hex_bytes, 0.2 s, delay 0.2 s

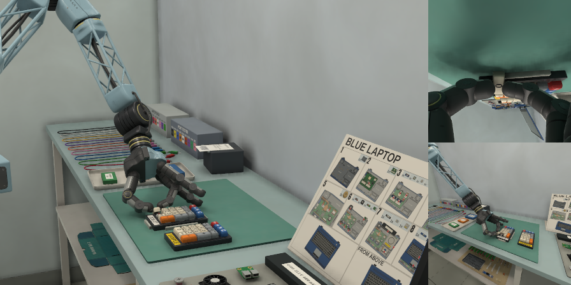R -153 534 1473, 27 73 -63, 95 -10 29, 8, tips 0 -18 158, 30 118 162, 0 13 160, -30 119 162. Camera 561, 0 24 97, 100 1 0

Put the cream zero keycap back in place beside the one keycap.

7A78087A480B8787FDFFF8008008008008008008008008008007E280B
